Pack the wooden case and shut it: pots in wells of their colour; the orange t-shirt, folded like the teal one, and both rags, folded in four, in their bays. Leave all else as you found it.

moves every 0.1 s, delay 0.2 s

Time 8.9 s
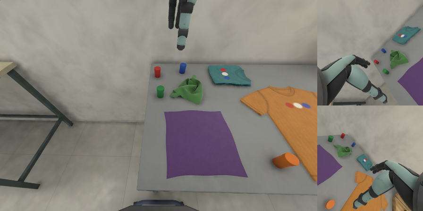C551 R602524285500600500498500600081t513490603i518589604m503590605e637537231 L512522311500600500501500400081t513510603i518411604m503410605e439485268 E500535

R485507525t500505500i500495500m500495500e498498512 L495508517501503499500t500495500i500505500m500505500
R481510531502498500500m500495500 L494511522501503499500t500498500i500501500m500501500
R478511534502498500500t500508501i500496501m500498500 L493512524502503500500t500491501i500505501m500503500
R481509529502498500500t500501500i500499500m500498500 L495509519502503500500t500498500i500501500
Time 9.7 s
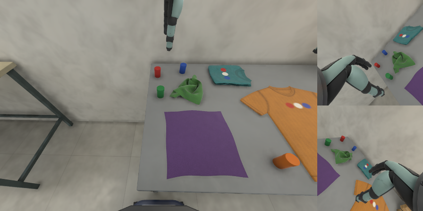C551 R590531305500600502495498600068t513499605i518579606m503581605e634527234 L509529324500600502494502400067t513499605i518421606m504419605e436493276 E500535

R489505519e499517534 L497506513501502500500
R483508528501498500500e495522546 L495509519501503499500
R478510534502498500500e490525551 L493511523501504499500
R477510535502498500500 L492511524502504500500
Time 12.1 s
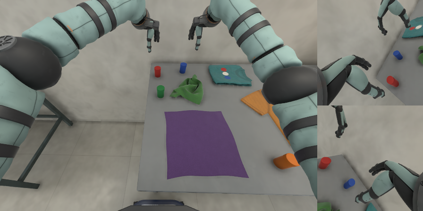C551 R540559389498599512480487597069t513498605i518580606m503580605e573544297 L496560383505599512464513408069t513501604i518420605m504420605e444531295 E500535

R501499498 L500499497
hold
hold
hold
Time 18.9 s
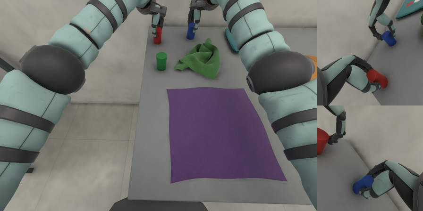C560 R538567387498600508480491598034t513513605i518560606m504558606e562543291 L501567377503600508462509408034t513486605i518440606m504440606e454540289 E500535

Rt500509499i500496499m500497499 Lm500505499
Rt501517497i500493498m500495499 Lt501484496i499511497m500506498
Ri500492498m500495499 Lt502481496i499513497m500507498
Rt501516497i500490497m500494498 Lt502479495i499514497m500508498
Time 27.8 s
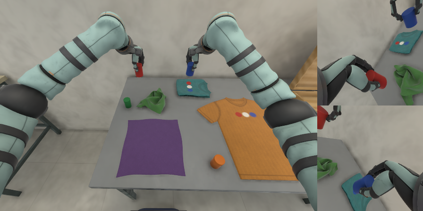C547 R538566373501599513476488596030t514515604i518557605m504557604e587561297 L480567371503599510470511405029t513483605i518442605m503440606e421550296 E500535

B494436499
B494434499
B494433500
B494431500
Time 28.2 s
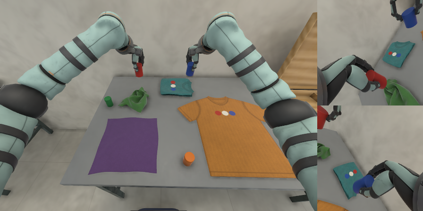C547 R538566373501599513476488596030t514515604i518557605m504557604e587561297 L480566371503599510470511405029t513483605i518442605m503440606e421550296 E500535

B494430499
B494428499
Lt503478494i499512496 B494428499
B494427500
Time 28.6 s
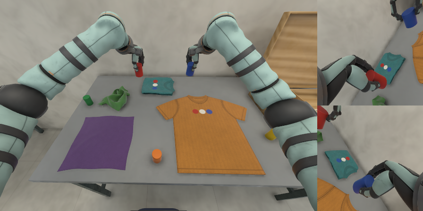C547 R538566373501599513476488596030t514515604i518557605m504557604e587561297 L480566371502599510470511405029t513483605i518442605m503440606e421550296 E500535

B493427500
B493426499
B494426499
B494427499
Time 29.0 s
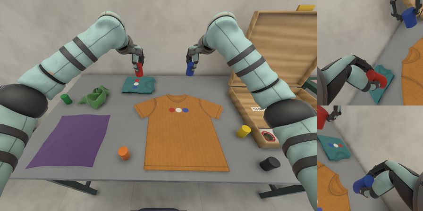C547 R538566373501599513476488596030t514515604i518557605m504557604e587561297 L480566371502599510470511405029t514483605i517442605m503440605e421550296 E500535

B494428499
B494429500
B494429500
B494431499
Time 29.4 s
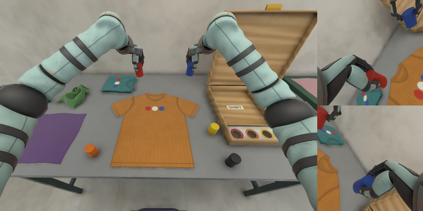C547 R538566374501599513476488596030t514515604i518557605m504557604e587561297 L480566371502599510470511405029t514483605i517442605m503440605e420550296 E500535

B494433499
Lt500478494 B494434500
B494436500
B494438499
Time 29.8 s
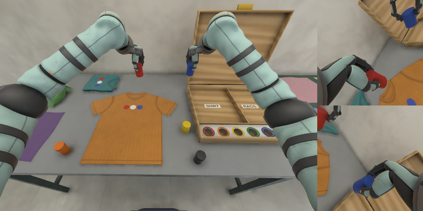C547 R538566373501599513476488596030t514515604i518557605m504557604e587561297 L480566371502599510470511405029t514483605i517442605m503440605e420550296 E500535

B495441499
B496443500
B496446500
B495450500
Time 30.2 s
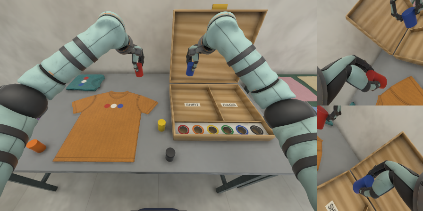C547 R538566374501599513476488596030t514515604i518557605m504557604e586561297 L480566371502599510470511405029t513483605i517442605m503440605e420550296 E500535

B495453499
B496456499
B497459500
B497463500
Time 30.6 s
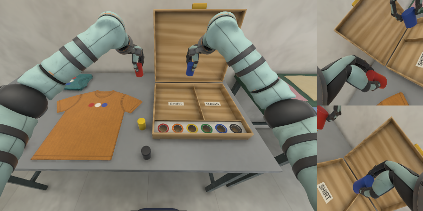C547 R538566373501599513476488596030t514515604i518557605m504557604e586561297 L480566371502599510470511405029t513483605i517442605m503440605e420550296 E500535

B497467500
B498471500
B498475500
B498479500
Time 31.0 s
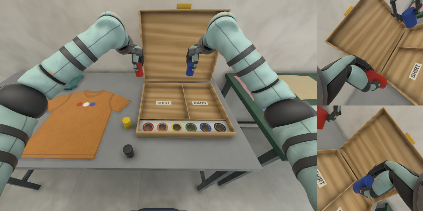C547 R538566374501599513476488596030t514515604i518557605m504557604e588561297 L480566371502599510470511405029t513483605i517442605m503440605e422550296 E500535

B498483500
B499487500
B499491500
B500495500
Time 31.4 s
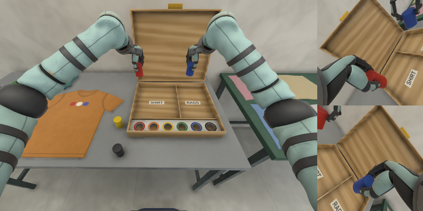C547 R538566373501599513476488596030t514515604i518557605m504557604e586561297 L480566371502599510470511405029t513483605i517442605m503440605e420550296 E500535

hold
Lt499478494i499512497m501509496
hold
hold
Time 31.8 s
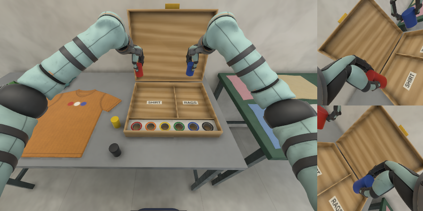C547 R538566374501599513476488596030t514515604i518557605m504557604e586561297 L480566371502599510470511405029t513483605i517442605m503440605e420550296 E500535

hold
hold
hold
hold
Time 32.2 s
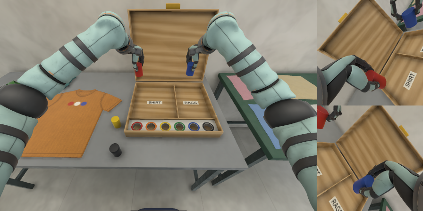C547 R538566373501599513476488596030t514515604i518557605m504557604e587561297 L480566371502599510470511405029t511483604i517442605m504440605e421550296 E500535

R500501492500499500500 L499502492t502479494
R501505484 L499505485500501500500
R502509478500497500500 L498508480500502500500
R503511475500496500500 L498510475500503500500
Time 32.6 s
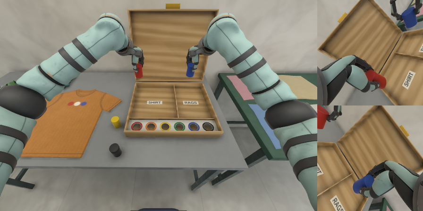C547 R538567371501599513475488596030t514515604i518557605m504557604e588561296 L480568369502599510469511405029t511483604i517442605m504440605e420551296 E500535

R503513471500495500500 L498513472500504500500
R503514468500495499500 L497515470499504500500
R503515467500495499500 L497515469499503500500
R503516467499495500500 L497515469500503501500
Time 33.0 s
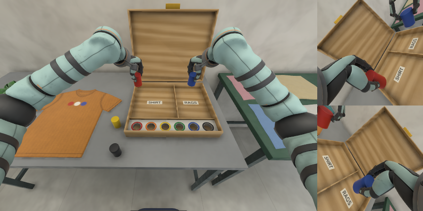C547 R540573360501599514469487594030t514515604i518557605m504557604e596567292 L479573358503599511465511407029t512483604i517442605m504440605e412555292 E500535

R503516467499495500500 L497515469500504501500
R503515467499495500500 L498515469499504500500
R503515467499495500500 L498516469499504500500
R503516468500495500500e514514481 L497516469499503500500
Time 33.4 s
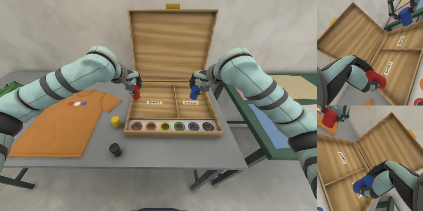C547 R541581346500599514462487592030t514515604i518557605m504557604e605573285 L478581345503599511460511409029t512483604i517442605m504440605e404559288 E500535

R503516470500495499500e512515481 L498515471499503500500
R503516472499495499500e511513482 L498515474499504500500t503478494
R502516478499496500500 L498516480
R501516486 L499517486
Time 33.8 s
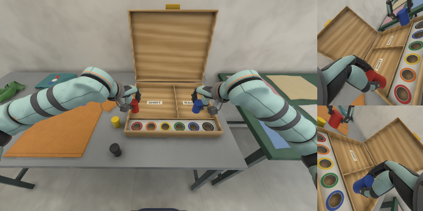C546 R543589333500599514455487588030t514515604i518557605m504557604e612579276 L478589332504599510455511411029t512483604i517442605m504440605e398563283 E500535

R501517492 L500517492
R500517496 L500516496500501500500
R500515498 L500515498
R500513499 L499513499
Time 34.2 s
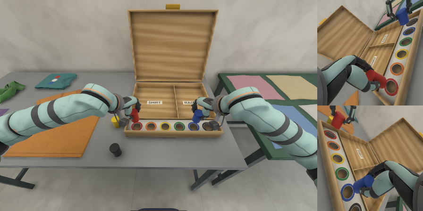C546 R543597328499599513453488587030t514515604i518557605m504557604e615584270 L477597327504599510454510412029t513483604i517442605m504440605e395568279 E500535

R500511499 L499510499
R499507499 L500508499
R500503499
hold
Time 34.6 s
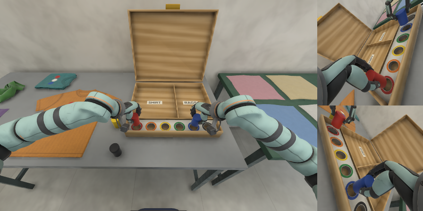C546 R543603328499599513453488587030t514515604i518557605m504557604e615588267 L477603327504599510453510412029t513483604i517442605m504440605e395572277 E500535

L500498499
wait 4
R500498501 L500498500
R500497502 L501498501
R500498501
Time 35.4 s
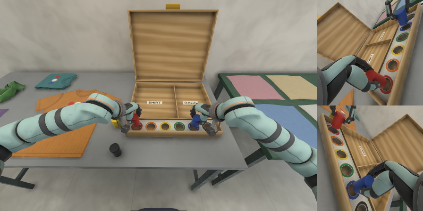C546 R543604328499599513453488587030t514515604i518557605m504557604e615589267 L477604327504599510453510412029t513483604i517442605m504440605e395573277 E500535

L500498499
hold
Lt500478494m500509498
hold
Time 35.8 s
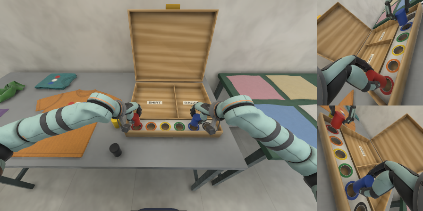C546 R543604329499599513453488587030t514515604i518557605m504557604e614589267 L477603328504599510453510412029t513483604i517442605m504440605e395573277 E500535

R499499499 L500499499
R499500499 L500501499
R500502498 L500502499
R500503498 L500503498
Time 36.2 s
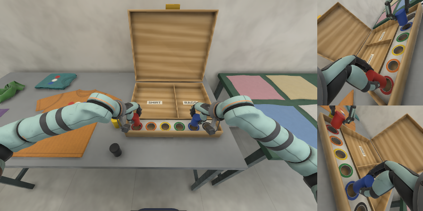C546 R543604329499599513453488587030t514515604i518557605m504557604e614589267 L477604328504599510453510412029t512483604i517442605m503440605e395573277 E500535

R500503498 L500503498
R500503498 L499503499
R500503498 L499503499
R500503498 L500503499
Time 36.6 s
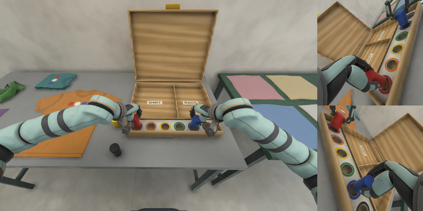C546 R543606328499599513453488587030t514515604i518557605m504557604e614590266 L477606328504599510453510412029t512483604i517442605m503440605e395574277 E500535

R500503498 L500503499
R500503499 L500503499
R500502499 L500503499
R500502499 L500502499
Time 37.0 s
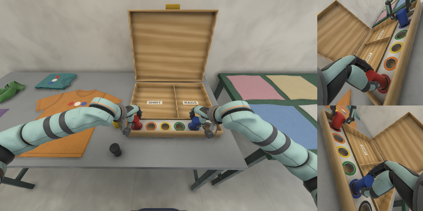C546 R543608328499599513453488587030t514515604i518557605m504557604e614592265 L477608328504599509453510412029t512483604i517442605m503440605e395576276 E500535

R500502499 L500502499
R500503499 L499503499
R500503499 L499503499
R500502499 L500502499
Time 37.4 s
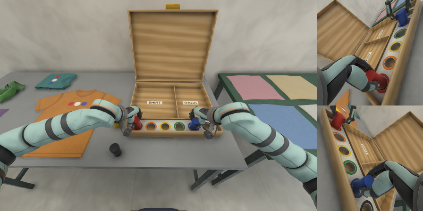C546 R544610328499599513453488587030t514515604i518557605m504557604e614592264 L477610328504599510453510412029t512483604i517442605m503440605e396577276 E500535

R500502499 L500502499
R500503499 L500503498
R500503499 L500503498
R499502499 L500502499
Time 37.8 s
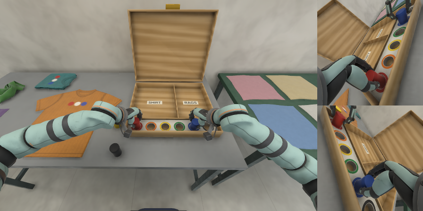C546 R544611328499599513453488587030t514515604i518557605m504557604e614593263 L477611328504599510453510412029t512483604i517442605m503440605e396578275 E500535

R499502499 L500502499
R500502499 L500502499
R500502498 L500502499
R500502498 L500502499
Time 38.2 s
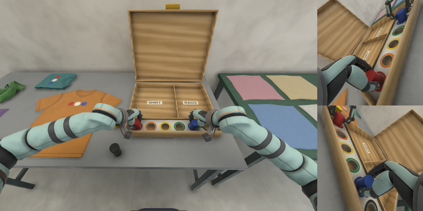C546 R543614328499599513453488587030t514515604i518557605m504557604e614595263 L477614328504599510453510412029t512483604i517442605m503440605e396579275 E500535

R500501499 L500501499
L500501499
R500499500 L500499500
hold
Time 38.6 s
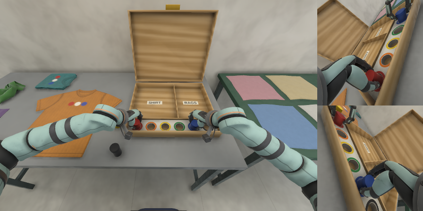C546 R543614328499599514453488587029t513515604i518557605m504557604e614595262 L477614328504599510453510412029t512482604i517442605m503440605e396580275 E500535

hold
hold
hold
R500499499
Rt500517497i499490498m500493498 Lt502483496i500510498m501508498
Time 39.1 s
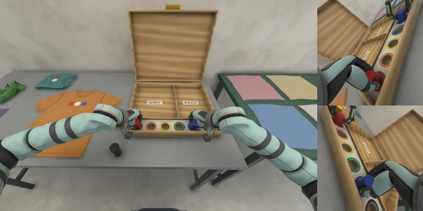C546 R543614328499599513453488587029t513515604i518557605m504557604e614595263 L477614328504599510453510412029t512482604i517442605m503440605e396580275 E500535

Rt500507499i500496499m500497499 Lt501493499i500504499m500503499
Rt500499500i500501500m500501500 Lt500501500i500499500m500499500
Rt500499500i500501500m500501500
Rt500498500i500502500m500502500 Lt500502500i500498500m500498500
Rt500498500i500502500m500502500 Lt500502500i500498500m500498500
Rt500495500i500506500m500506500 Lt500505500i500494500m500495500
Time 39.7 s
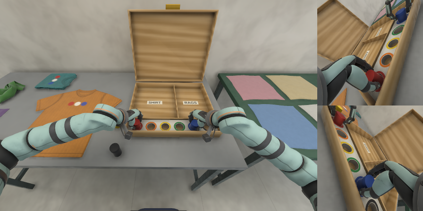C546 R543614328499599513453488587032t513514604i518558605m504558605e614595262 L477614328504599510453510412032t512484604i517440605m503438605e396580275 E500535

Rt500496500i500508500m500507500 Lt500505500i500493500m500495500
Rt500498500 Lt500503500
Rt500499500i499504500m500504500 Lt501501500
hold
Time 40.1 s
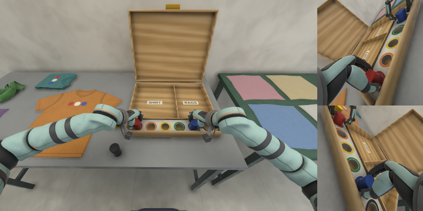C546 R543614328499599513453488587039t513511604i518562605m504563605e614595262 L477614328504599509453510412039t512487605i517436606m503435606e396580275 E500535

hold
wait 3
R500496499 L500496498
R500492499 L500492498
R500488499t500501500 L500488499
